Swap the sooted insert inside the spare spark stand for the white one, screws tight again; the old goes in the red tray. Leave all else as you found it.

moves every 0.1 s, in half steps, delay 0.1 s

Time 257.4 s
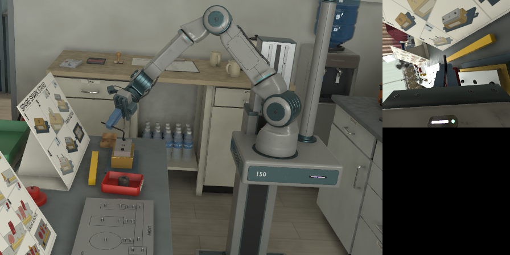C520 R443656646462553424515585551004e528564692

hold
hold
hold
R500508498
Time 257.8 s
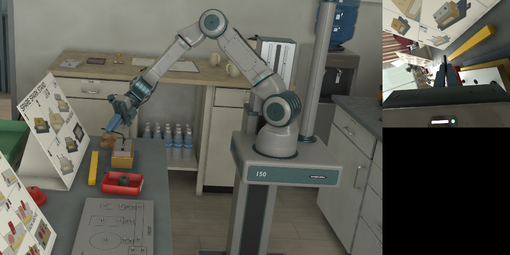C520 R443659645462550422523587545004e527566694

R501516496
R501516496
R500512498e498508510
R500506498
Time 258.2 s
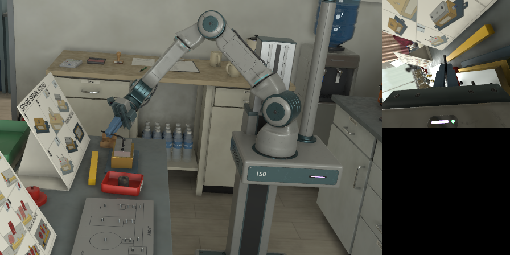C520 R443661645462550422523587545004e526568694

R500506500
R499504498
hold
R502502499
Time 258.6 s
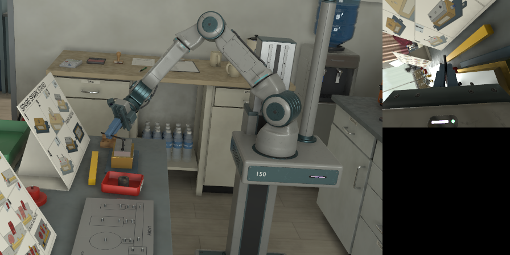C520 R443662644462550422522586545004e525569695

R504500501
R503500503
R500500506500502500500
R498502508500510500500
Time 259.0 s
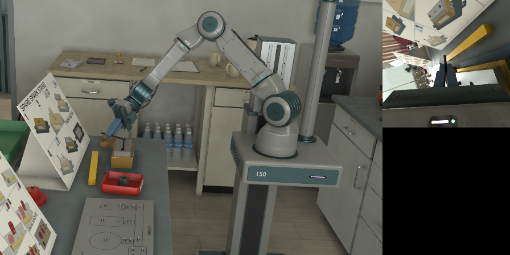C520 R443663645462550422522586545004e525569696

R498500508500516500500
R503500505500520500500
R505500505500520500500
R509502506500520500500
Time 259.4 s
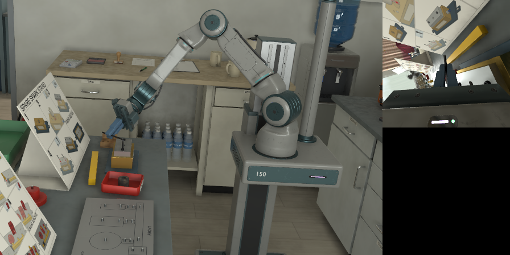C520 R443663646453550428528587542004e528567697

R510500511500520500500
R511502513500522500500
R508502510500518500500
R501502502500502500500
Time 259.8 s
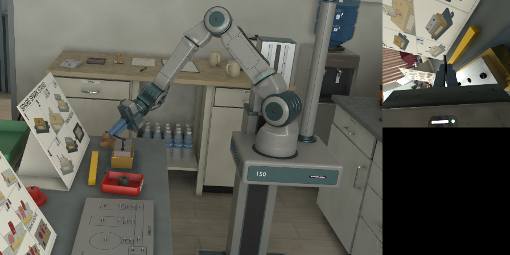C520 R445663648442550435534587537004e531564698

R496504493500486500500
R493504488502476500500
R495502488502476500500
R498502493
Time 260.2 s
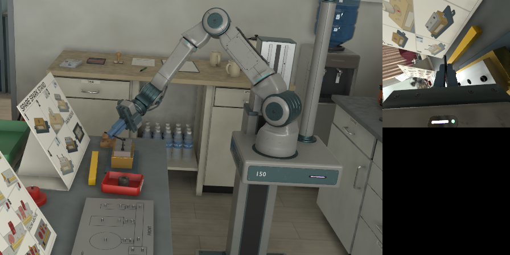C520 R444663647451550429529587541004e529566698

R500500498500494500500
hold
hold
R502502499516500487500
R502504499533500477500
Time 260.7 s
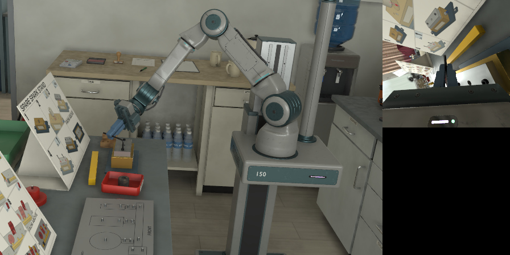C520 R444664646452550428528587542004e528567697

R500504498542500473500
R502504500542500471500
R503504503542500471500
R504504501544500472500
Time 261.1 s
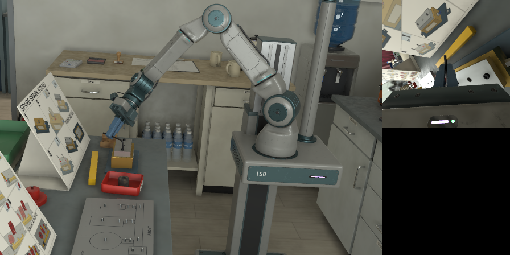C520 R444664646463573442541569560004e528560681

R504504501544500472500
R504504501542498471500
R504504501542498471500
R504502501542500471500
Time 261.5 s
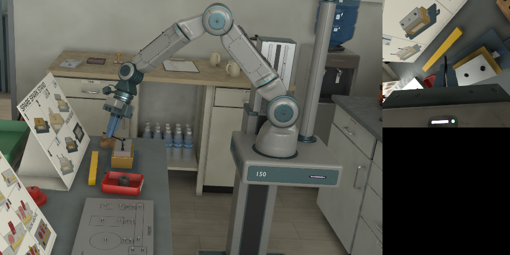C520 R444664647479592466552540576005e527558661

R502502500544500472500
R500500498542500473500
R500500498527500482500
hold
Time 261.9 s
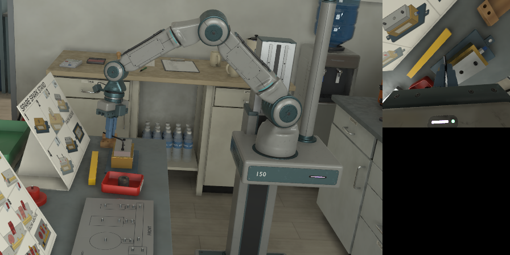C520 R444664648498600495556505583004e523563645

hold
hold
R500502498500500500500
R505500505500512500500
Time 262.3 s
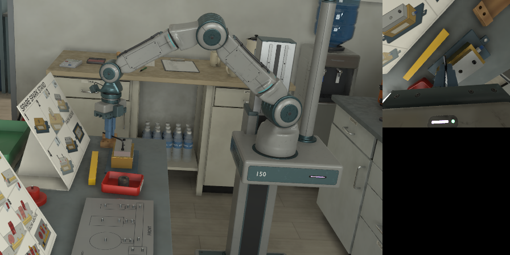C520 R444664647501600500556500583004e522565643

R513500514501532502500
R519498521501548502500
R524498520501554502500
R524500518500554500500
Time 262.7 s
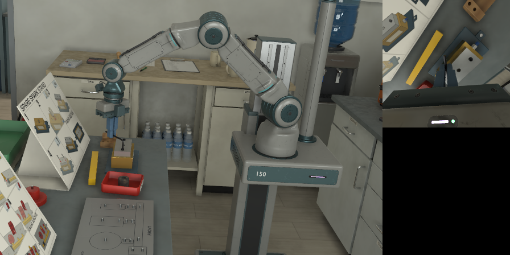C520 R446664650499600500570501571004e523563642

R527500517500554498500
R528500513500556498500
R530498512500556498500
R531498508500556498500e517488490
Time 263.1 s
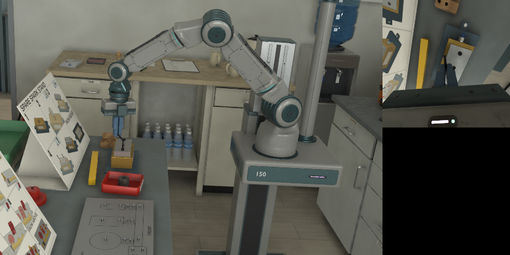C520 R451664653499600500591501540004e526561640

R532498506500556498500
R532498502500556498500
R533498500500558498500
R534498496500558498500
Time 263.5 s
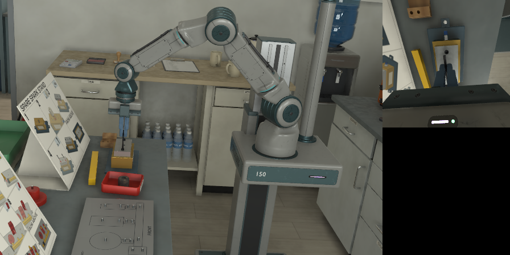C520 R457664655499600500600501499004e530559637

R534496494500558498500
R533496490500558498500
R532496487500558498500
R531496485500558498500
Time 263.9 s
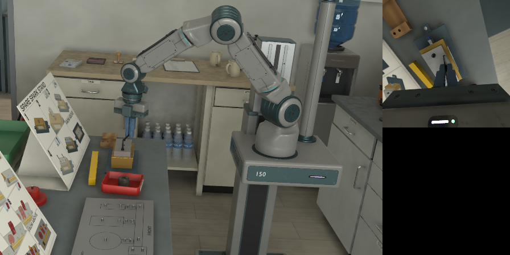C520 R462664654499600501592501462004e534557632

R530496481499558498500
R525496484499546498500
R516496487499526498500
hold
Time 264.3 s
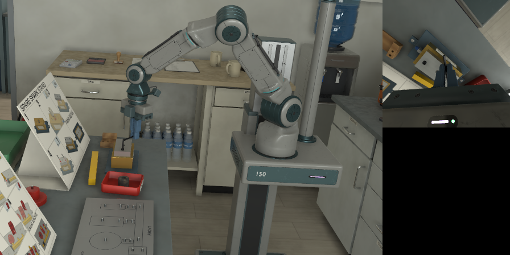C520 R466664652499600501577502436004e536557629

R508496494499506496500
hold
hold
R498496501499480498500
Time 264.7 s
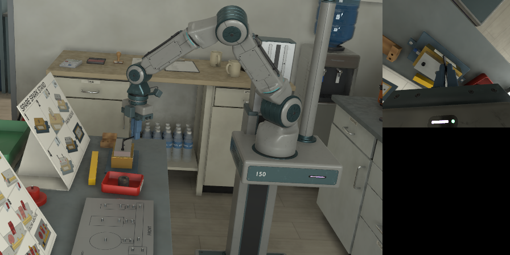C520 R466664651500600501575501433004e536557628

R488494507499460498500
R488490507500464498500
R490486506500478500500
R485482509500472502500
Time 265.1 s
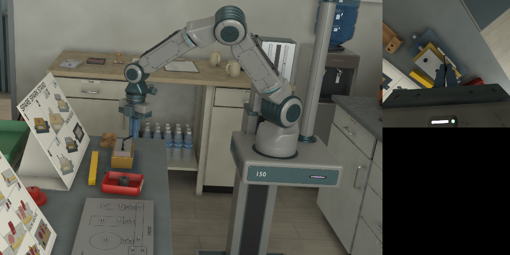C520 R465663652501600501586500450004e535557631

R473480516500448500500
R456484528500420500500
R445492531500398500500
R441498530500388500500
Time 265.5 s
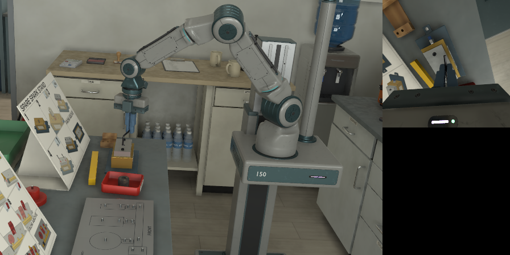C520 R458660656500600501599500489004e531558638

R441500522500384500500
R445500513500384500500
R451502504500384500500
R461500492500384502500
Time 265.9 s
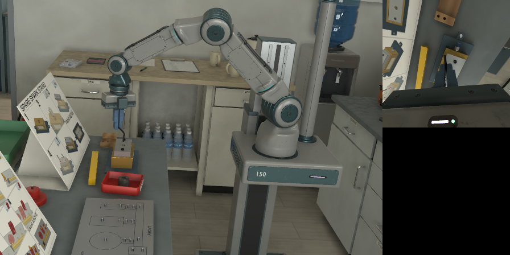C520 R448660660500600500583500556004e525562645

R471500482500384502500
R482500473500386502500e491504529
R494502467502386500500e496500526
R505502462502384500500e503494519
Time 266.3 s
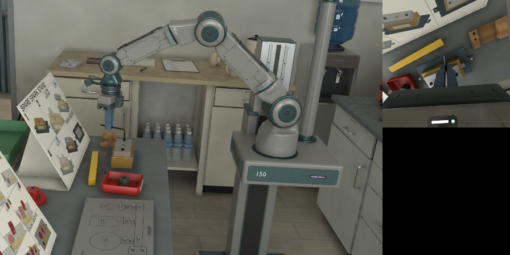C520 R441660656500600499506501600004e521564652

R514502460501392502500
R513502472500430502500
R507500489500472500500
hold
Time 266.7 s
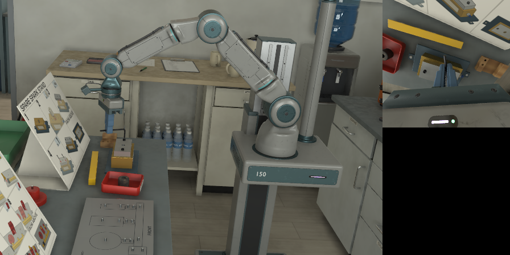C520 R443661650499600500447500585004e522562654

hold
R500500500500500500500
R499502504
R499506512500500498500
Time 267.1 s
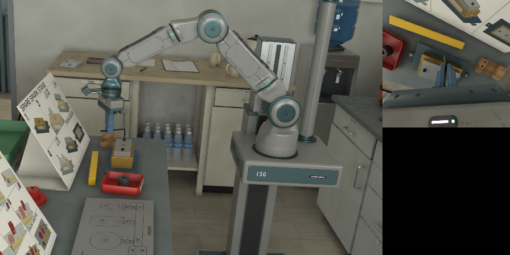C520 R443661650499600500447500585004e522563654

R498506518
R498506516
R499506510
R501508504
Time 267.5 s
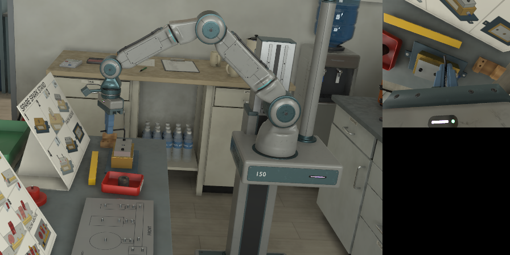C520 R443662653500600500447500585004e521563655

R500506500
R500504498
R502502499500498500500
R503500503
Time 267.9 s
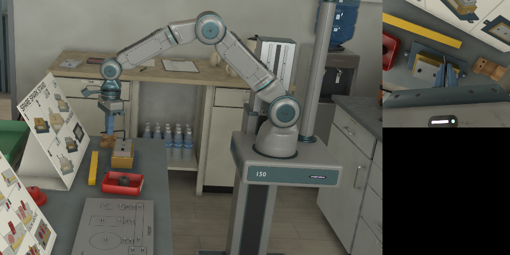C520 R443664653500600500447500585004e521564655

R501500504500500500500
R497500505500502500500
R493500502500506500500
R493500502500512500500
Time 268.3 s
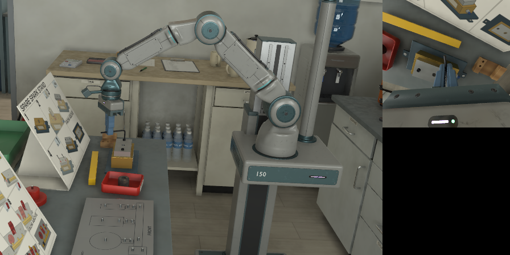C520 R443664654500600500447500585004e521564656

R495502503500518500500
R499502506500520500500
R500502508500520500500
R499502512500520500500
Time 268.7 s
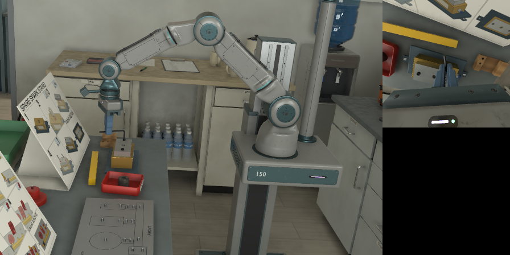C520 R442664655500600500459500591004e520565655

R497502514500522500500
R495502513500522500500
R496504507
R499504496500494502500
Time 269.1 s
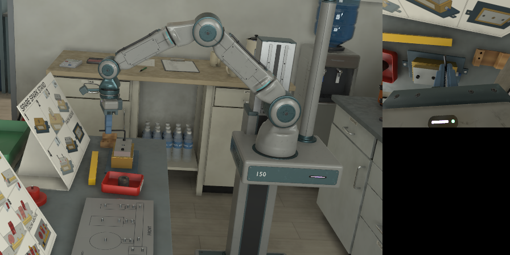C520 R441664657501600500472500596004e519566655

R503504488500480502500
R503504486500476502500
R504504491500480500500
hold
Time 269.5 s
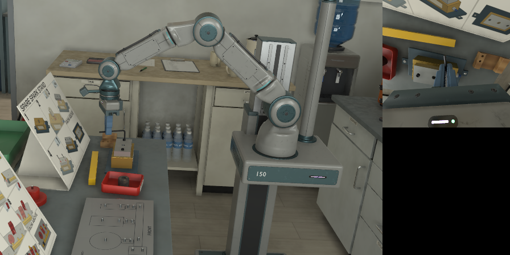C520 R442664655501600500460500591004e519565655

R500502498
R500502500500498502500
hold
hold
